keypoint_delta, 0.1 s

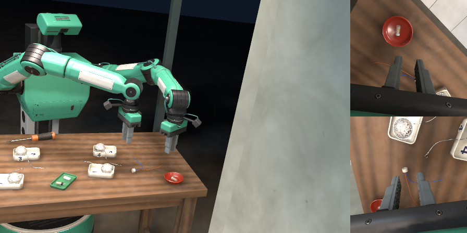R -98 634 1332, 0 100 0, -53 -1 84, 27. L 77 638 1298, 0 100 1, -62 0 -79, 22. Base. Camera 787, 5 36 93, 99 -15 0

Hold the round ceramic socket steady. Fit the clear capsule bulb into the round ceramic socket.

R499499500501500501501501500 L499499500501500500501500500 B512497503
